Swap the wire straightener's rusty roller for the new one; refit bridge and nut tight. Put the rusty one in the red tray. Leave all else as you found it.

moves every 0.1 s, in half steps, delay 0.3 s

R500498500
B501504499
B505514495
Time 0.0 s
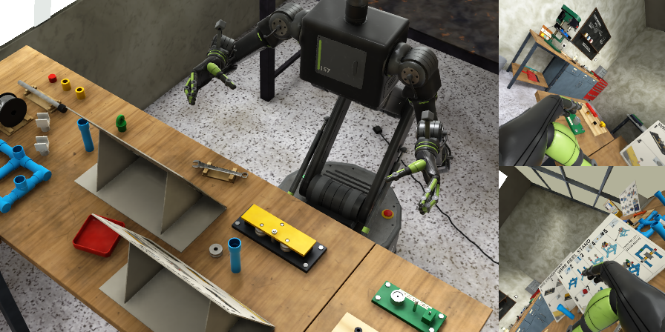C547 R471819618539505408408493461096t515488623i521606624m504606625r487607622l472604602e470877722 L595835538422518441441507580096t515512623i521394624m504394625r487393622l472396602e638895621

B509528491
B513541487
B516550484
B518555482
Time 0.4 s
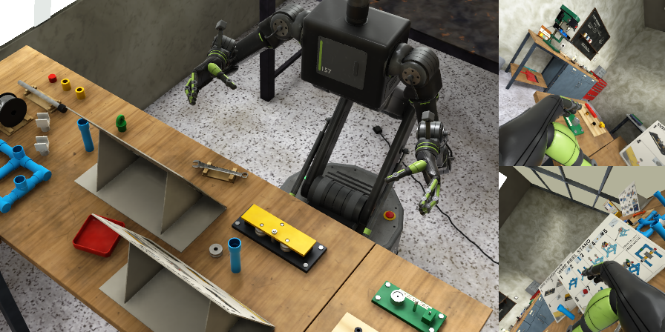C547 R473819616537504407408493463096t515488623i521606624m504606625r487607622l472604602e474877718 L596834535421518442442508581096t515512623i521394624m504394625r487393622l472396602e641895615

B518555482
B518553483
B516547485
R498500502 B512537488
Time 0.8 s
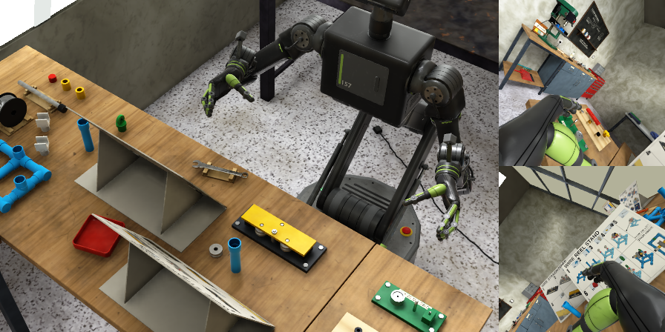C547 R487819599532505405406493468096t515488623i521606624m504606625r487607622l472604602e492877705 L605835511417518447447507584096t515512623i521394624m504394625r487393622l472396602e653895593

L497496503 B507524492
B503511497
hold
hold
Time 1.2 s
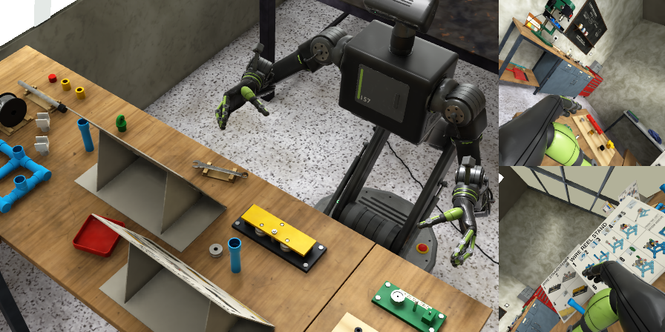C547 R495819590529505404405493471096t515488623i521606624m504606625r487607622l472604602e504877694 L610836497416518449450507586096t515512623i521394624m504394625r487393622l472396602e660895576

hold
hold
hold
hold
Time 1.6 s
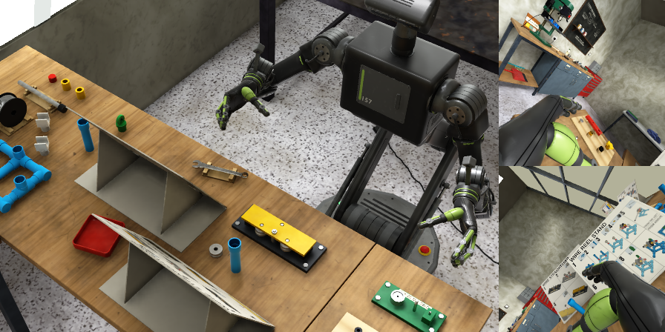C547 R494819591529504404405493471096t515488623i521606624m504606625r487607622l472604602e504877694 L609835499416518449450507586096t515512623i521394624m504394625r487393622l472396602e661895576

hold
hold
hold
Li501500500r500507501l500501500
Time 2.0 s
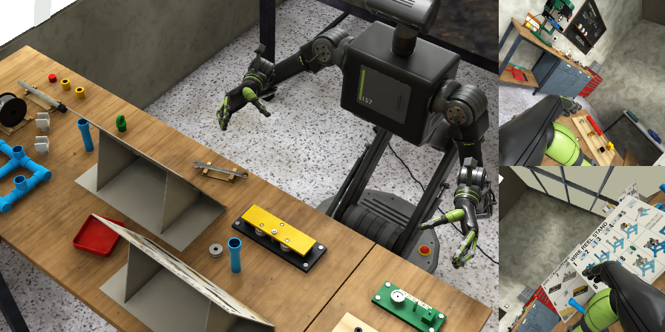C547 R494819591529505404405493471096t515488623i521606624m504606625r487607622l472604602e504877694 L609835498416518449450507586096t515512623i521394624m504394625r487393622l472396602e661895576

Li502500500m501500500r500533498l502518507
Lm502500500r502561474l505549500
Li502500500r502554453l507562474
Lr504529452l505543454
Ll503514462
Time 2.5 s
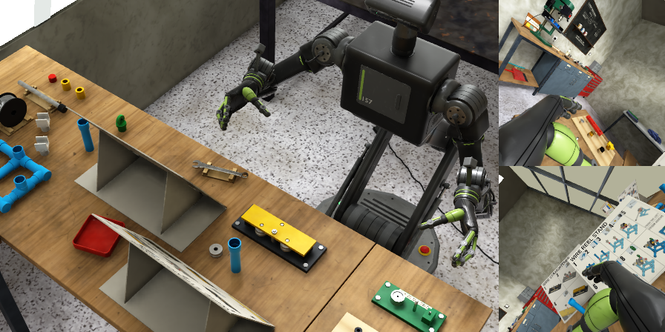C547 R494819591529505404405493471096t515488623i521606624m504606625r487607622l472604602e504877694 L609835498416518449450507586096t515512623i523395624m505394625r486431617l473418609e661895576

Lr500501492l501500481
Lr500500495l501499493
Rm500499500
Ri498500500m500488501r500494501l500499500 Lr500500498
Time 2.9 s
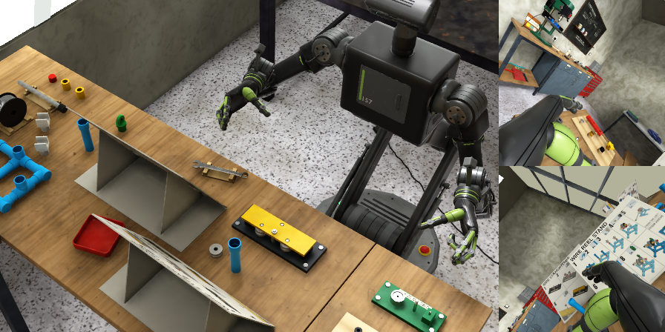C547 R494819591529505404405493471096t515488623i521606624m504606625r487607622l472604602e504877694 L609835498416518449450507586096t515512623i524395624m506394625r490460570l478461564e661895576

Ri496500500m500457488r500467498l502482507 Lr500500499
Ri495500500m502442464r502439474l505451500
Rm502457455r502446453l507438474
Ri498500500m502481466r504471452l505457454
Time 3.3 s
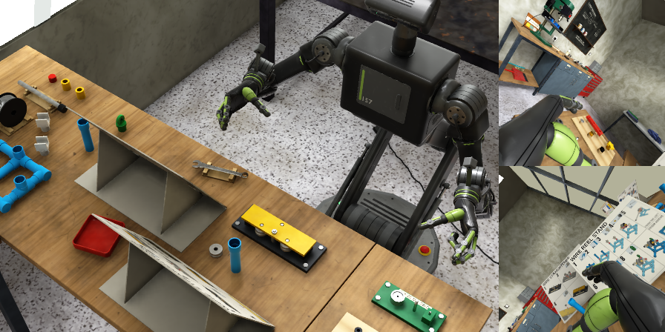C547 R494819591529505404405493471096t515488623i520606624m504598626r487602622l472603603e504877694 L609835498416518449450507586096t515512623i524395624m506394625r490460567l479461560e661895576

Rr502493474l503486462
Rm500498493r500499492l501500481
Rm500500496r500500495l501501493
R500498498502500502500t500510501i500490501 L500498500500502498500t500490501i500514501m500511500
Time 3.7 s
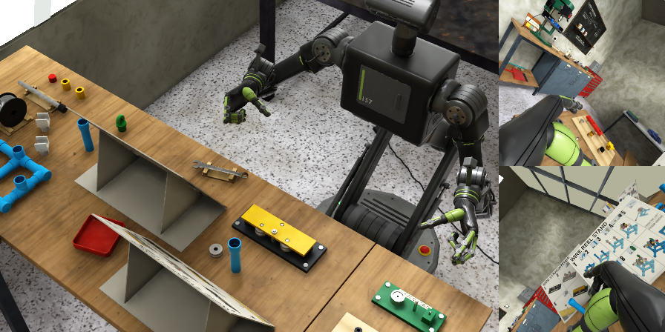C547 R494819591529505404405493471072t515488623i516605624m506544580r490540574l478538571e504877694 L609835498416518449450507586096t515512623i524395624m506394625r490460566l479461560e661895576

R501498496507498506500t500512501i500489501 L498498498501506496500t500488501i500515501m500512500
R502498492513494507500t500513501i500487500 L495496495500510492500t500487501m500512500
R503498484516494510500t500510496i499487489r500500499 L490496492498514489500t500495500m500505500
R506496475517492514500t500511490i500486484 L482496488501518486500m501500500
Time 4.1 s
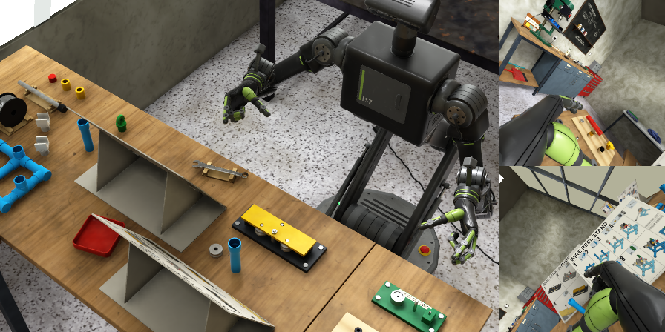C547 R494819590529507405405492470059t515496624i515596625m506544575r490540567l479539560e503875694 L609835498415520451452508587084t515504624i524407626m506403625r490460566l479461560e662894575

R510496465523490515500t501512483i501489485 L472494486501522484500t500494500i500503500m500503500r500500499l500500499
R511500457527490518500t501510486i502490492 L465492482500524482500t500498500i500501500l500501500
R513502450528490521500t501512492i502490498 L460492479498526479500t500495500i500503500m500503500l500501500
R516502446528488521500t500510497i501488499 L456492478499528477500t500501500i500499500l500500501
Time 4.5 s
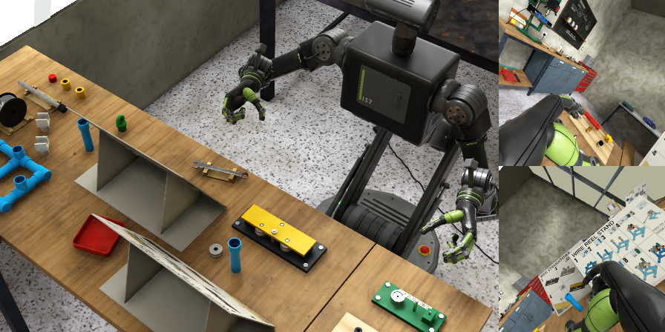C547 R496819585534524409408488463035t516511615i516579610m506544575r490540566l479539560e494865692 L605835496412529463465512593074t515498624i524410625m506407625r490460566l479461559e668889567

R516504444529488519500t501512499i500495500 L454492478501528478500
R517506440531488519500i501495500 L452492477501528478500
R517508440530488521500i501496500 L452494477500528480500
R519508441528488521500t500501500i500499500 L449494479500528480500
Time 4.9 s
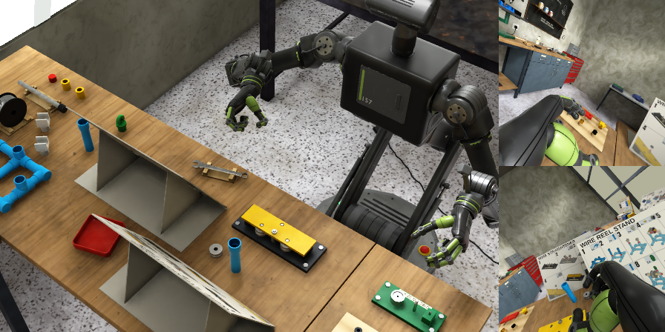C547 R499822574536548420414483452015t517525607i517566608m506544575r490540566l479539560e485854679 L595834492412544481487516598070t515495624i524411625m506410625r490460566l479461560e672878554

R522510439528488521500t500499499i501495498m500500498r500500499l500500499 L449494479499528477500
R519512441528488521500t500499500i500499500m500500499r500501500l500499500 L449496479499528477500
R519516441528488521500t500502499i500496499r500500499l500500499 L449496479498528479500
R519518441528490521500t501510496i501491496m500500497r500500497l500501498 L449498481498528479500
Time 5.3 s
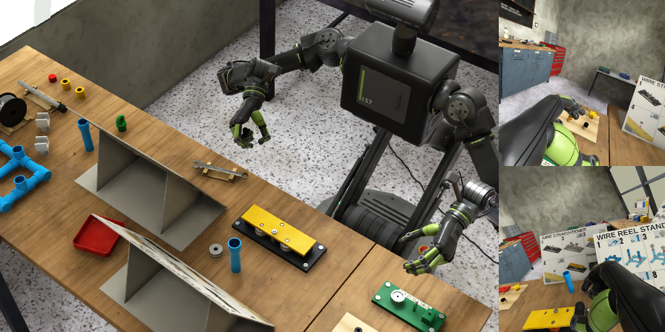C547 R502825561533569436422483441009t517529606i518564607m506544574r490540566l479539559e482846660 L584834487419559499510516598071t515496624i524411625m506410625r490460566l479461560e669866542

R519520441528490521500t500501500i500499500m500500501r499500500l500500501 L447500482501528478500
R519522443528488521500i499504502r500500501 L449502483501528478500
R518528445528488521500l500500501e529472424 L452504485498528479500
R518532447528490521500t500499501 L457506489498526481500
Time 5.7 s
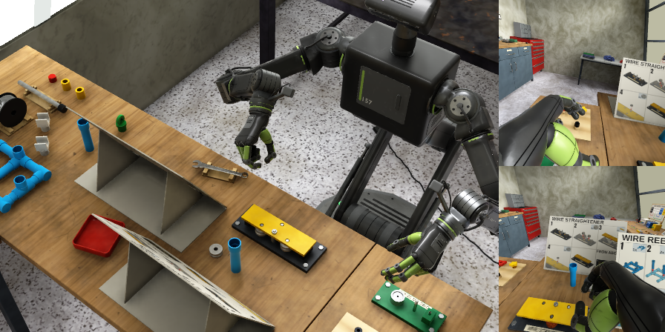C547 R506829550527584454429485431001t518534604i519557605m506543572r490540564l479540558e484838642 L575835483430570514531513594071t515496624i524411625m506410625r490460566l479461560e659856532

R517538449526490520500 L465508490498522481500
R515542452526488520500 L471510492500518484500
R513544462523490517500 L479512495499514487500
R510544472519492514500l501500501 L488512499498512491500
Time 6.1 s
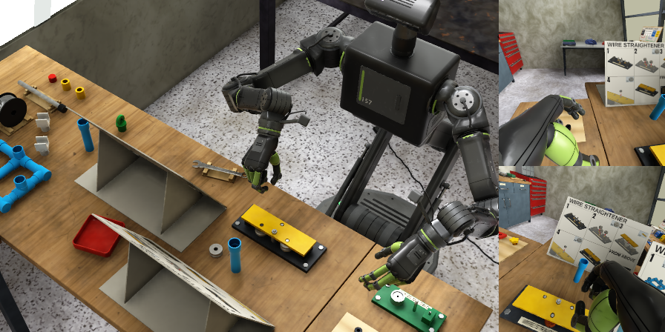C547 R510838536514597478438492422007t518531606i518563608m506543574r490540566l478539559e491832627 L565837479448581528553505585071t515496624i524411625m506410625r490460566l479461560e647848527

R508544481515494514500 L494510501499510494500
R505540489512496511500 L498506502499506496500
R503534497509496506500
R500522500505498503500 L499498504
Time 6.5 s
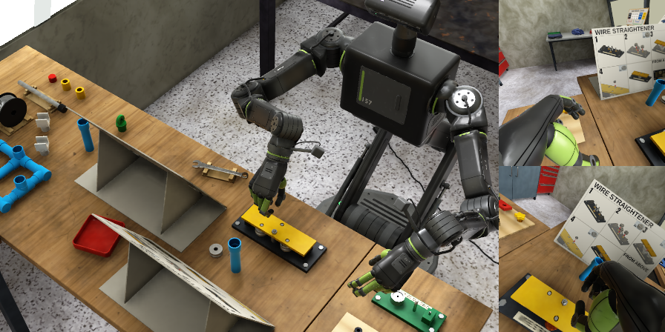C547 R511847530505600494444498417007t518531606i518563608m506543574r490540566l479539560e497829619 L562840478457584532561501580071t515496624i524411625m506410625r490460566l479461560e641844526

hold
hold
hold
hold
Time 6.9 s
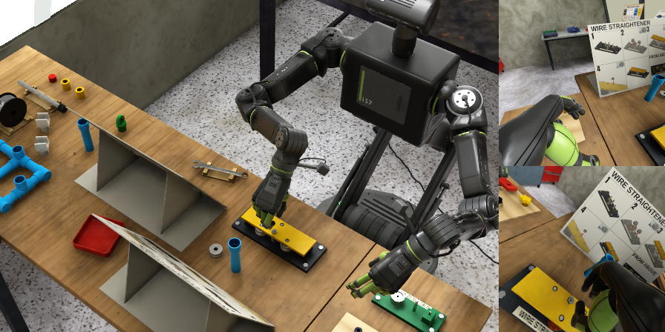C547 R512854529500600500446500416007t518531606i518563608m506543574r490540566l479539560e499830617 L562841478458585533562500578071t515496624i524411625m506410625r490460566l479461560e641844526

hold
R499496504 L499496504
L501494506
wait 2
L500498502
R499498504
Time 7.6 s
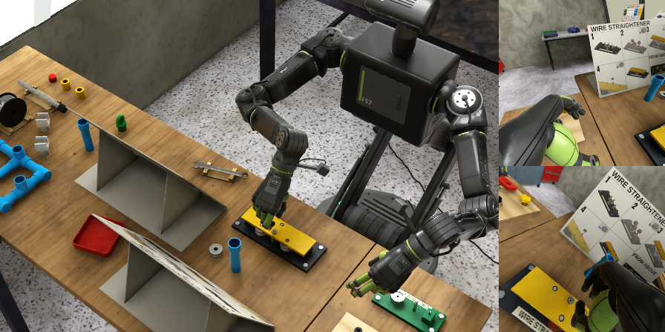C547 R512854529500600500446500416007t518531606i518563608m506543574r490540566l479539560e499830617 L562841478458585532562500578071t515496624i524411625m506410625r490460566l479461560e641844526

R492508508
R483522511
R479532512
R479538514e492530517
R485534511
R492526507
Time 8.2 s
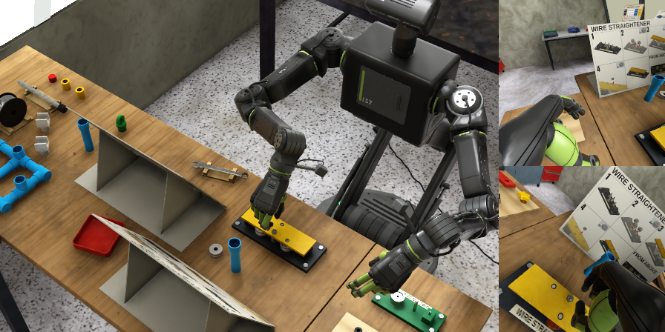C547 R509858530500600500446500416007t518531606i518563608m506543574r490540566l479539560e497833620 L562841478458585532562500578071t515496624i524411625m506410625r490460566l479461560e641844526

R502516509
R512506511
R538498496
R561498474
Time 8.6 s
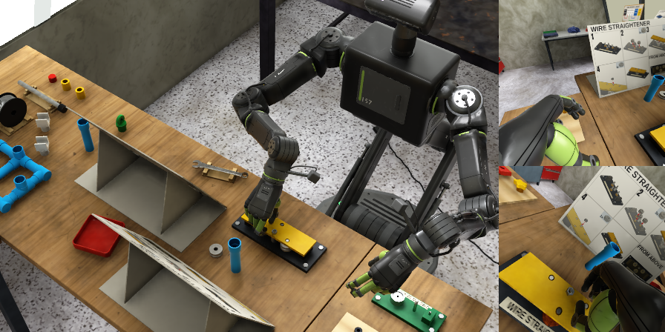C547 R507864531500600500446500416007t518531606i518563608m506543574r490540566l479539560e496837622 L562841478458585532562500578071t515496624i524411625m506410625r490460566l479461560e641844526

R543498462
R517500461i501495498
R459498493
R433496526
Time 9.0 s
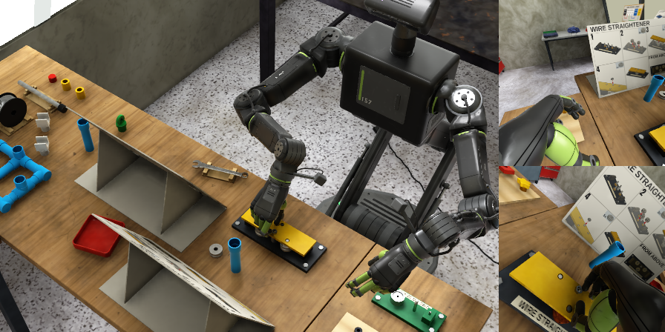C547 R515865527501600500446500416008t518531606i517565609m506543574r490540566l479539560e500836617 L562841479459585532562500578071t515496624i524411625m506410625r490460566l479461560e641844526

R454496543e472512535
R484500546t495502499
R538500513t497502499
R568498478
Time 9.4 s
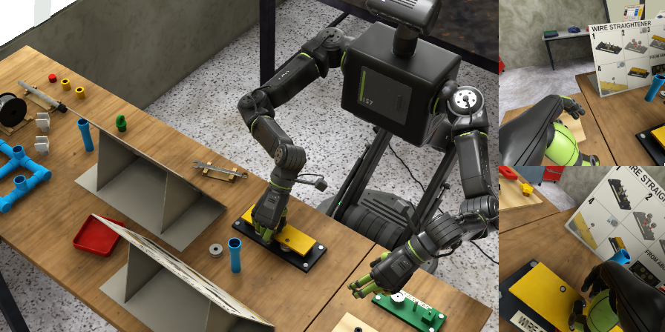C547 R509864528500600500447500415010t523528608i518563608m506543574r490540566l479539560e497836621 L563841478458585532562500579071t515496624i524411625m506410625r490460566l479461560e641844526

R547496463t499500500
R512498466
R458496495
R433496526
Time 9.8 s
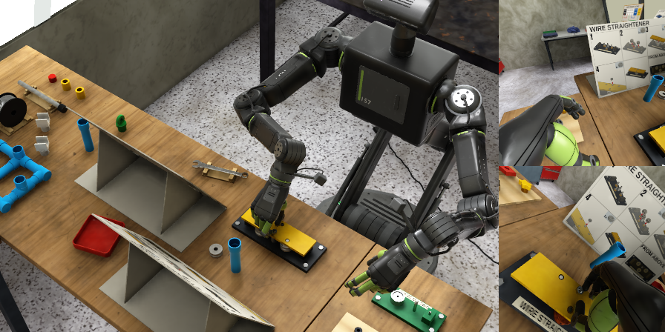C547 R514865528501600500446500416008t517532606i517566609m506543574r490540566l479539560e500836617 L562841478459585533562500578071t515496624i524411625m506410625r490460566l479461560e641844526

R454496543 L494496507500500498500
R485500542e482516527
R541500509
R569498476
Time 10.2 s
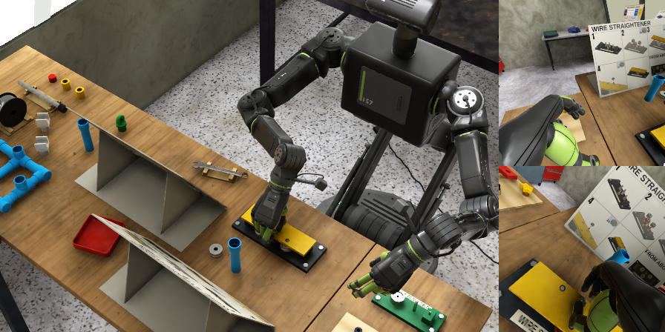C547 R508864528500600500446500416008t520530608i518563608m506543574r490540566l479539560e496836621 L563841478458585533562500579071t515496624i524411625m506410625r490460566l479461560e641844526

R547496463
R509498467
R456496496
R430498528
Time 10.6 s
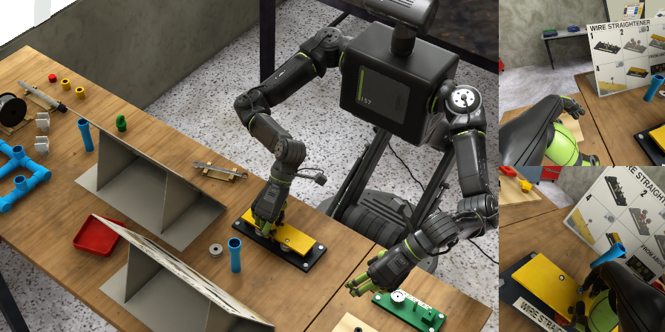C547 R515864528501600500446500416008t517531606i517565609m506543574r490540566l479539560e500836617 L562841478459585533562500578071t515496624i524411625m506410625r490460566l479461560e641844526

R456498542
R485500542
R543500509e510510490
R568498478e533502460
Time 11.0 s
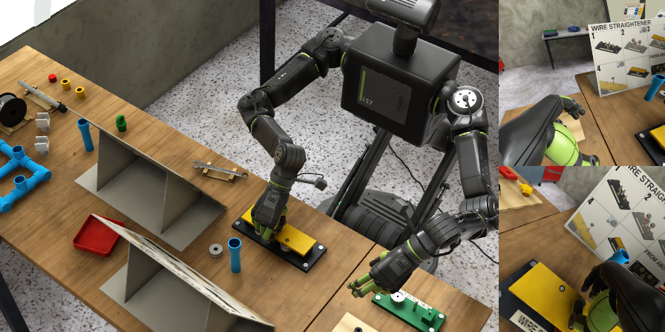C547 R508864528500600500446500416009t521529608i518563608m506543574r490540566l479539560e496836621 L563841478459585533562500579071t515496624i524411625m506410625r490460566l479461560e641844526

R547496463e536498459
R509498467e522492474
R458496495e495494505
R432496528e473504531
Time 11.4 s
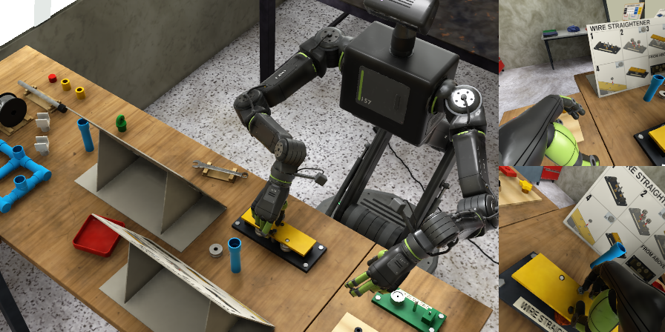C547 R515864528501600500446500416008t517531606i517566609m506543574r490540566l479539560e501837617 L562841478459585533562500578071t515496624i524411625m506410625r490460566l479461560e641844526

R456498542e469506536
R487502540e480508526
R543500509e508506492
R568498478e531498462
